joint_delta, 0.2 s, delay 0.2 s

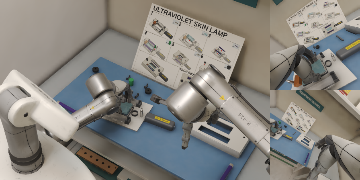R joints 73 64 -39 130 -109 102 -107, 487 -170 368, 0 0 -100, 100 0 0, 104, tips 9 -10 133, 25 112 135, 7 113 135, -11 113 131. L joints 22 17 -19 99 2 -77 41, 683 230 49, 9 -8 -99, -98 -20 -7, 44, tips 14 -22 134, 26 -82 135, 7 -82 135, -11 -47 60. Torso joints 816. Base. Camera -279 -514 1315, 58 42 -70, 60 -80 2

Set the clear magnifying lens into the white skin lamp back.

R501500500500500501501500 L524501502477528464489487t500499500i500500500m501500500r500501500 B500500500
